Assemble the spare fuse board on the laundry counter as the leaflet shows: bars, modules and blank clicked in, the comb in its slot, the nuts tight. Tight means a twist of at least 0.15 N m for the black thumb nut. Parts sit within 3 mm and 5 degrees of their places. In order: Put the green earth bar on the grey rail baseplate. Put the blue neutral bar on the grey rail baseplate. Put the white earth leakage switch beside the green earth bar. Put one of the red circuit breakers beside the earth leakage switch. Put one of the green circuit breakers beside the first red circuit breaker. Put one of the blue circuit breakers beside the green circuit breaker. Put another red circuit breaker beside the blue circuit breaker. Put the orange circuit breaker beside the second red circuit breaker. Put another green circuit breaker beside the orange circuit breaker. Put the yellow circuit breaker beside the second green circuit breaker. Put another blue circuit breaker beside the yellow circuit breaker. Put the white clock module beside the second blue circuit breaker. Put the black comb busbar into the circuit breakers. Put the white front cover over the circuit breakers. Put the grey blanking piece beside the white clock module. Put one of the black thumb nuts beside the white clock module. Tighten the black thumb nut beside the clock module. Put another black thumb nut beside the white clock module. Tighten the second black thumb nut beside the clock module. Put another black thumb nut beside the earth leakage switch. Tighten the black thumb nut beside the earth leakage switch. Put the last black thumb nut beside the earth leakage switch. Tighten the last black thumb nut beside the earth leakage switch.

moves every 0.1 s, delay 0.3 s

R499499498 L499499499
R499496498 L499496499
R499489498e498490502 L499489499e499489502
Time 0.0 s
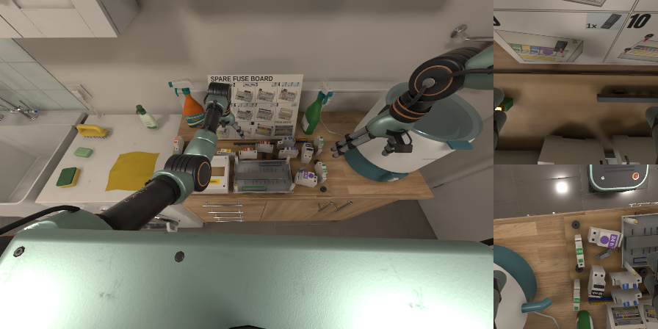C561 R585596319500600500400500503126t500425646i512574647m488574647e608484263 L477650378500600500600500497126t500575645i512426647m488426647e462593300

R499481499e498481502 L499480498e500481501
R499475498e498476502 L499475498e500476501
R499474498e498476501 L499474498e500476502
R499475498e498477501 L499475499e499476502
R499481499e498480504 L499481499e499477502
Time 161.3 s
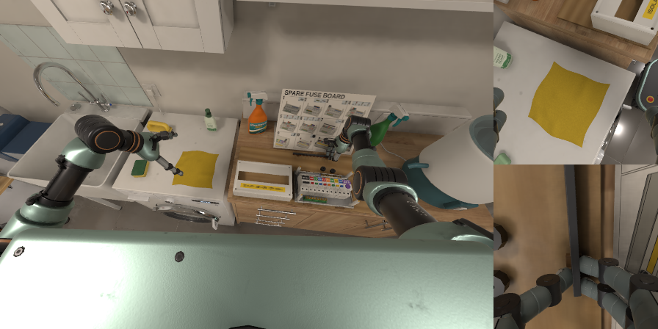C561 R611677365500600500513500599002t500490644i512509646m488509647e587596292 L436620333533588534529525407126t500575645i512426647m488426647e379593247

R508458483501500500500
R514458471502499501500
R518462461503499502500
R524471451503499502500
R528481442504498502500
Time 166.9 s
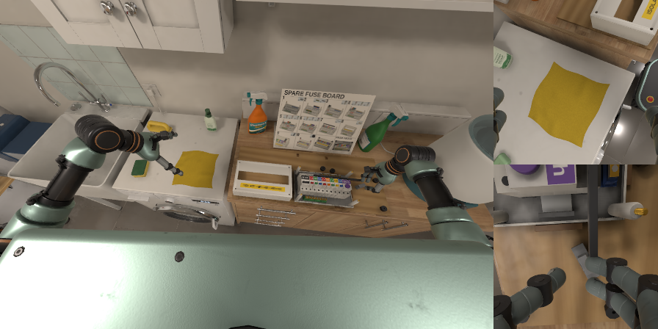C561 R634665322500600501512499599018t500482645i512517647m488517647e620596244 L436620333533588534529525407126t500575645i512426647m488426647e379594248

R481499501
R484499501
R487499500
R492499500
R496500499
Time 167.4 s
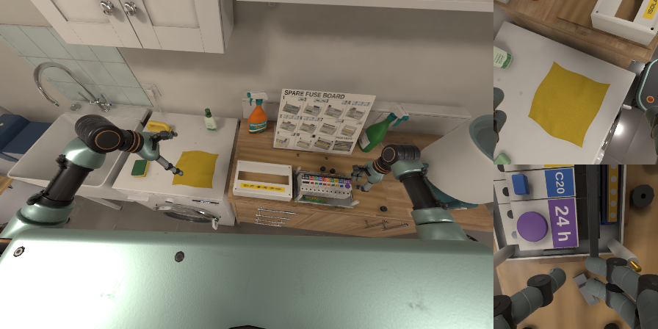C561 R623665323500600501513499599018t500482645i512517647m488517647e616601243 L436620333533588534529525407126t500575645i512426647m488426647e379594248

R499499499
hold
R500499499
hold
R501498499499499500500
R504497500
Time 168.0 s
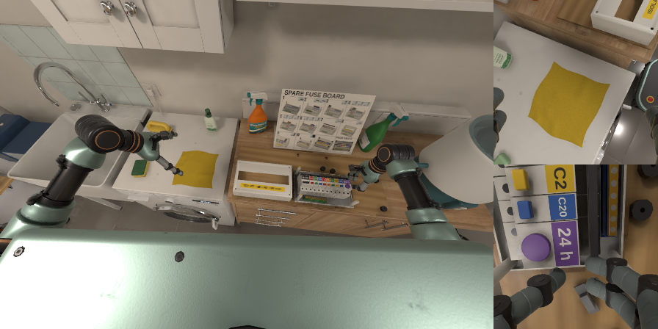C561 R620665323500600501513499599018t500482645i512517647m488517647e614602243 L436620333533588534529525407126t500575645i512426647m488426647e379594248

R504492500
R503485499
R500481499
R498482499
R489487502500501500500
R476493508500502500500
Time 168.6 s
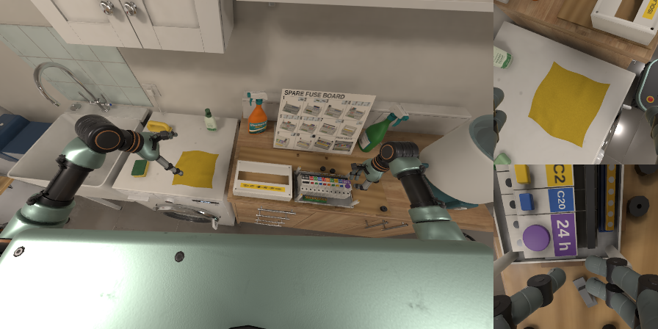C561 R622662324500600500512500599018t500482645i512517647m488517647e616601244 L436620333533588534529525407126t500575645i512426647m488426647e379594248

R460498514500504500500
R445499520500505500500
R435499523500505500500
R430498525500506500500
R429499525500506500500
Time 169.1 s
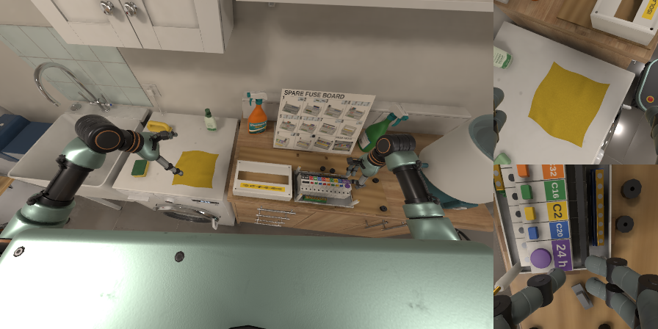C561 R613657327500600500515500599018t500482645i512517647m488517647e611605248 L436620333533588534529525408126t500575645i512426647m488426647e379594248

R430499525500506500500
R432499523500506500500
R439499521500506500500
R450499517500504500500
R466499512500503500500
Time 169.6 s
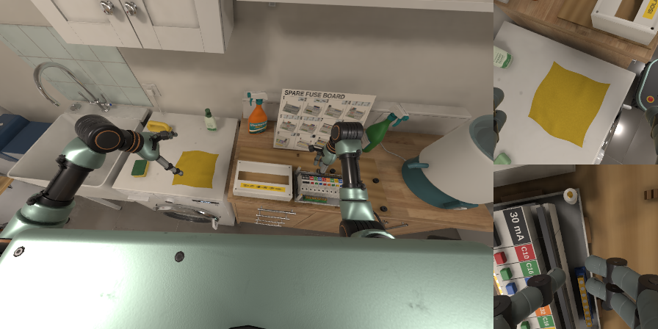C561 R578657340500600500525500597018t500482645i512517647m488517647e576618263 L436620333533588534529525407126t500575645i512426647m488426647e379594248

R483500506
R494500502
R500499499
hold
hold
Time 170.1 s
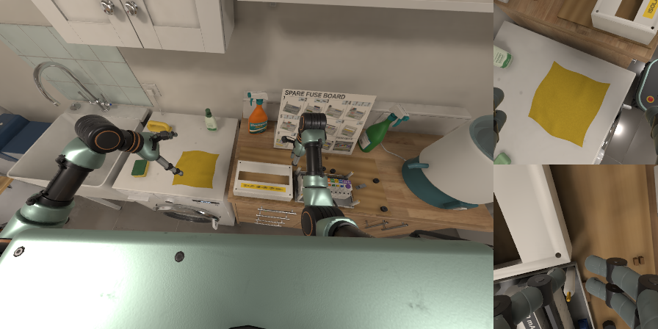C561 R556657348500600499532501595018t500482645i512517647m488517647e554616271 L436620333533588534529525407126t500575645i512426647m488426647e380593247

hold
hold
R501500500
hold
R502500499
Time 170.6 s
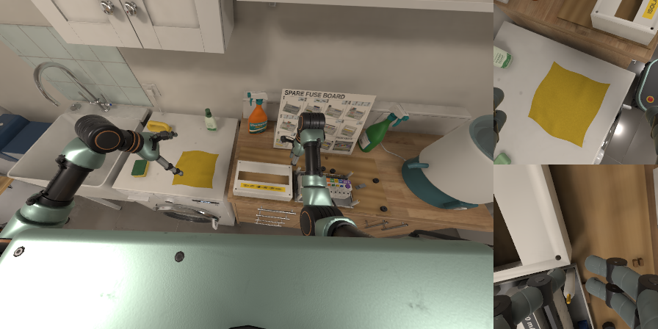C561 R555656348500600499532501595018t500482645i512517647m488517647e554616271 L436620333533588534529525407126t500575645i512426647m488426647e379593248

hold
hold
B499500501
B492503510
B477509527
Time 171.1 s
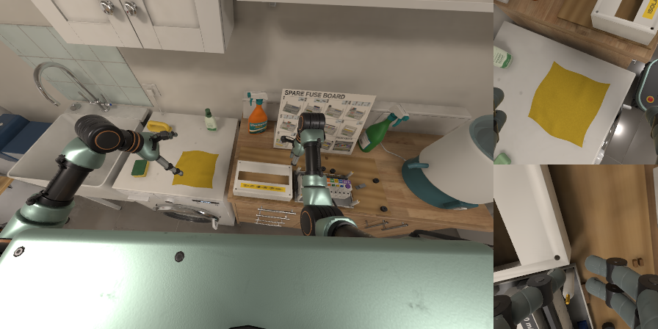C561 R555657349500600499532501595018t500482645i512517647m488517647e554616271 L436620333533588534529525407126t500575645i512426647m488426647e379593248

B462514544
B453516553
B452517554
B458515548
B474509531
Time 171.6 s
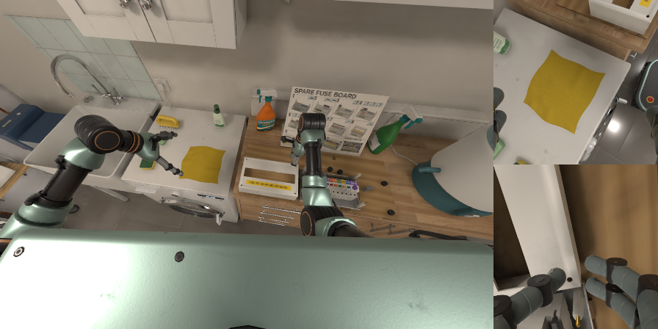C561 R554658346499600499532502595018t500482645i512517647m488517647e552616267 L436620331533588533529524407126t500575645i512426647m488426647e376592243

B489503514
hold
hold
hold
hold
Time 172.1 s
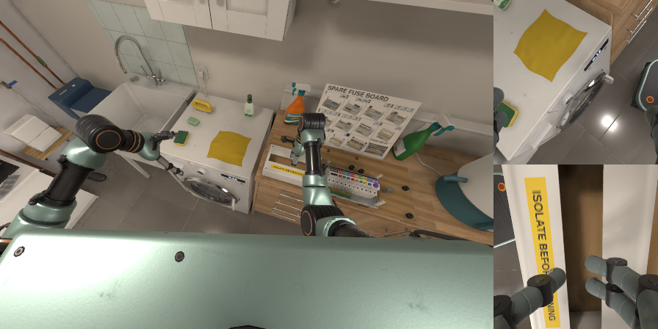C560 R557656350501600500532500595018t500482645i512517647m488517647e557616276 L437620335534587535529525408126t500575645i512426647m488426647e383595252

hold
hold
hold
R503501503
hold
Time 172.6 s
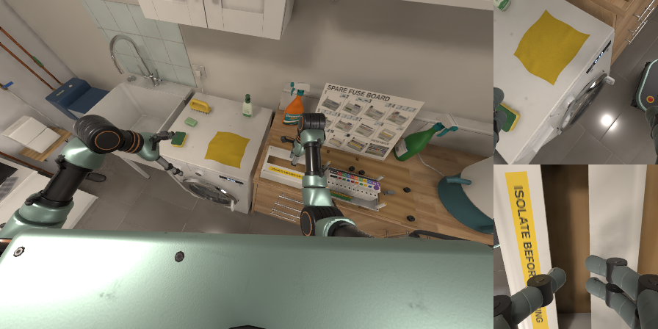C561 R555657348500600499532500595018t500482645i512517647m488517647e554616270 L436620333533588534529525407126t500575645i512426647m488426647e379593247

hold
Rt500492503i500507502m500508502
Rt500468504i500532504m500532504
Rt500440496i500553499m500553499
R501500499t500433482i500570483m500565486
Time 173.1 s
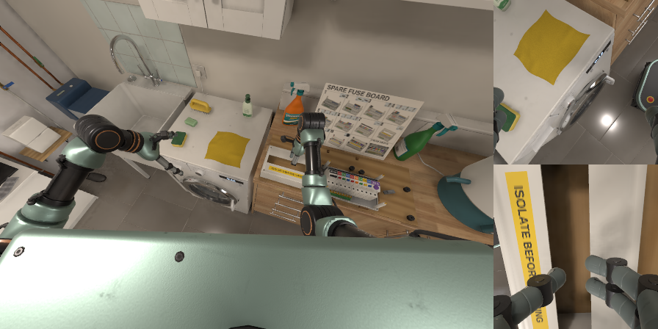C561 R555657348500600499532501595018t500482645i512517647m488517647e553616271 L436620333533588534529524407126t500575645i512426647m488426647e379594247

Rt500449478i500555479m500552482
Rt500472483i500534481m500535481
Rt500488491
Rt500495496
Rt500495494
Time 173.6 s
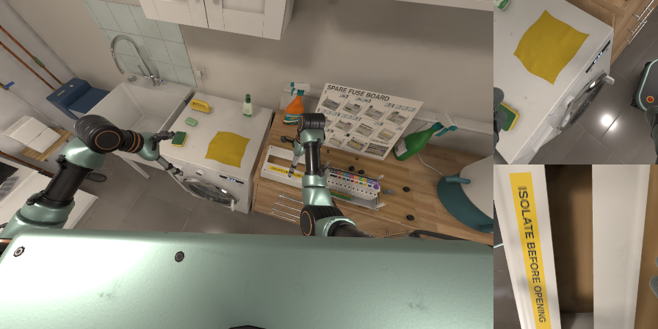C561 R555657349500600499532501595126t500410635i512588639m488585640e554616271 L436620333533588534529525407126t500575645i512426647m488426647e379594248

Rt500498497
hold
R501500499
R502501498
R502503497
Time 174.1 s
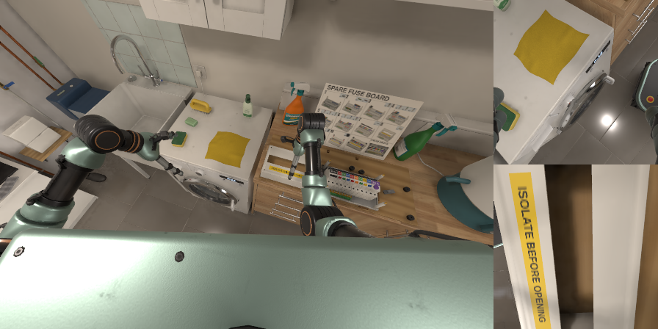C561 R555657349500600499532501595126t500399626i512601630m488602629e554616271 L436620333533588534529525407126t500575645i512426647m488426647e379593248

R502506496
R502513496501501500500
R502521497
R502527498
R501528498
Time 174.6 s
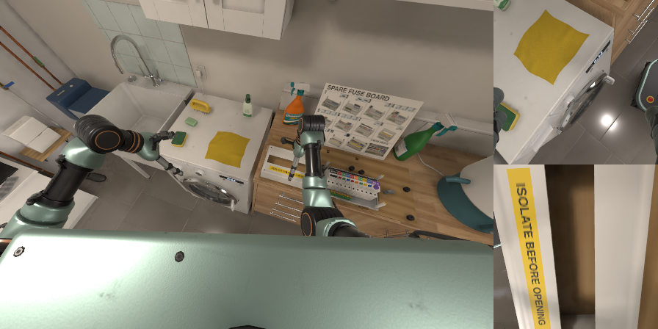C561 R556659348500600500532500595126t500399626i512601630m488602629e554616270 L436620333533588534529525407126t500575645i512426647m488426647e379593248

R501521499
R501512499
hold
R501501498
hold
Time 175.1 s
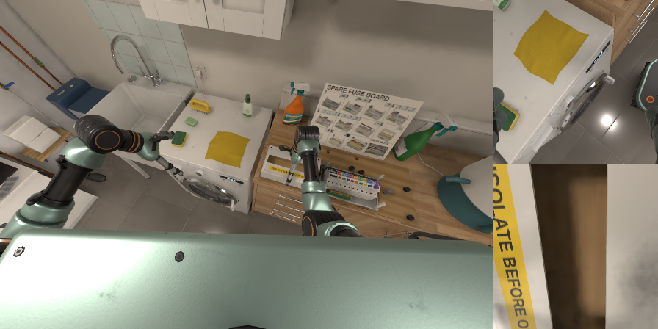C561 R556671347500600500533500595126t500399626i512601630m488602629e555617268 L436620333533588534529525407126t500575645i512426647m488426647e379594248

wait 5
R500499498t500505505i500494504m500494504
hold
Ri500494503m500494503
R501499499t500505505i500495503m500495503
Rt500506505i500495503m500495503
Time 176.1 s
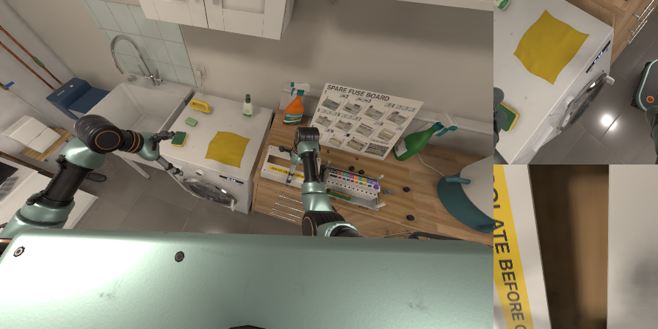C561 R556672347500600500533500595126t500401628i512598631m488599631e555618267 L436620333533588534529525407126t500575645i512426647m488426647e379594248

Rt500506505i500495504m500495504
Rt500507506i500501500m500500499
Rt500502501i500501499m500501499
Rt500506503i500496502m500497502
Rt500505502i500494503m500496503
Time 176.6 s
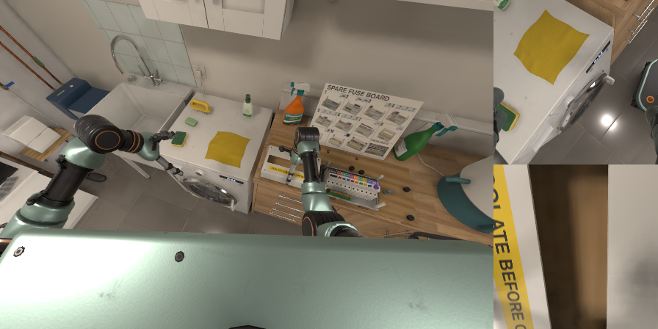C561 R556672347500600500533500595126t500408635i512592635m488592635e555618267 L436620333533588534529525407126t500575645i512426647m488426647e379594247

Rt500505503i500493504m500493504
hold
Rt500505503i500494503
Rt500507504i500494503m500495503
R501499498
R501497498t500508505i500494504m500493504
R501496499t500508505i500493505
R501494499t500509505i500492505m500491505
R501488500
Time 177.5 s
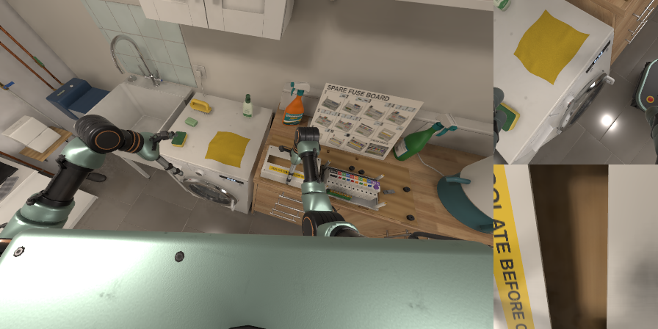C561 R556672347500600500533500595126t500411636i512590635m488591635e555618267 L436620333533588534529525407126t500575645i512426647m488426647e379594248

R500481499t500510505i500490505m500491505
R501468499
R502455499t500512506i500489505m500490505
R511446497503500500500
R524448491508500500500t500514507m500489506
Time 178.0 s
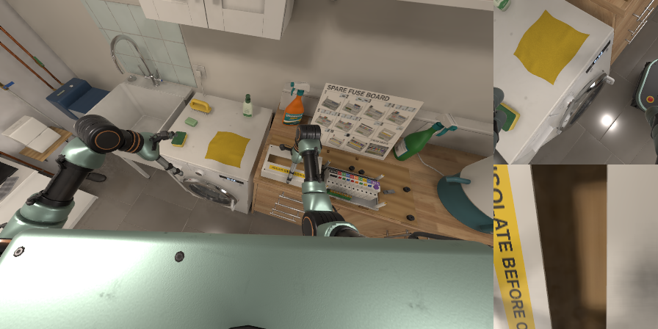C561 R556667347500600500532500595126t500412637i512590636m488590636e555618267 L436620333533588534529525407126t500575645i512426647m488426647e379593247

R541462484509500499500i500489506m500489506
R557478479506500499500t500515507i500488506m500488506
R567491477500500499500
R570497477493500500500t500516508i500486507m500486507
R571499477491500501500t500517508i500485507
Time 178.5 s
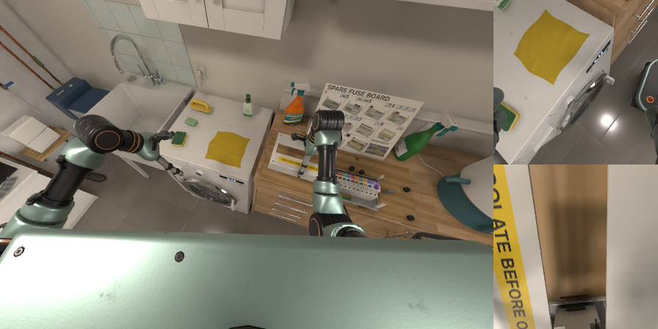C561 R565644344501600509532491594126t500412637i512589636m488589636e563618265 L436620333534588534529524407126t500575645i512426647m488426647e380593247

R571499477492500502500
R568499477495500502500t500519509i500484508m500484508
R564500477
R551504480t500521509i500483508m500483508
R535510486
